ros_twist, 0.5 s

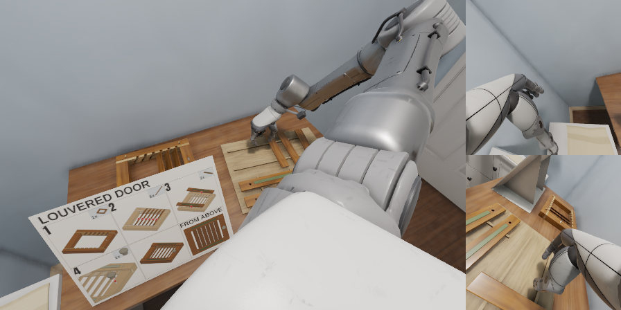R 342 -602 88, -5 -7 -100, 62 78 -9, 28, tips 14 20 134, 16 81 135, 7 47 80, -11 44 71. L 582 303 579, 0 0 -100, -100 0 0, 104, tips 9 10 133, 25 -112 135, 6 -113 135, -11 -113 131. Base. Head -54 50. Camera 99 -64 690, 38 -52 -77, -81 -59 0

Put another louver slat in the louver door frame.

right_twist: {linear: {x: -0.083, y: -0.093, z: -0.053}, angular: {x: 0.17, y: -0.12, z: -0.02}}
right_gripper: {position: 0.028}
right_thumb: {thumb_x: 0.000, thumb_y: 0.000, thumb_z: 0.000}
right_index: {index_x: 0.000, index_y: 0.000, index_z: 0.000}
right_middle: {middle_x: 0.000, middle_y: 0.000, middle_z: 0.000}
right_ring: {ring_x: 0.000, ring_y: 0.000, ring_z: 0.000}
left_twist: {linear: {x: 0.000, y: 0.000, z: 0.000}, angular: {x: 0.00, y: 0.00, z: 0.00}}
left_gripper: {position: 0.104}
left_thumb: {thumb_x: 0.000, thumb_y: 0.000, thumb_z: 0.000}
left_index: {index_x: 0.000, index_y: 0.000, index_z: 0.000}
left_middle: {middle_x: 0.000, middle_y: 0.000, middle_z: 0.000}
left_ring: {ring_x: 0.000, ring_y: 0.000, ring_z: 0.000}
cmd_vel: {linear: {x: 0.000, y: 0.000}, angular: {z: 0.000}}
head: {pan: 0.00, tilt: 0.00}
